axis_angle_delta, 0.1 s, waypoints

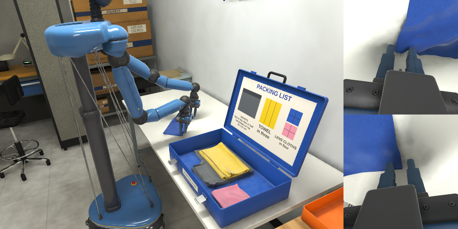R 445 -148 36, -8 6 -99, 76 -65 -10, 24. L 616 51 37, -9 6 -99, -76 64 11, 24. Base. Camera -101 -1467 850, 30 85 -43, 93 -37 -7

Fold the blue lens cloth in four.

right position: -0.5 0.3 4.1; rotation: -0.56 -0.83 0.00 5.7; gripper: 3.0
left position: -0.4 0.5 4.0; rotation: -0.54 -0.84 0.00 6.0; gripper: 3.0
base: 0.0 0.0 0.0
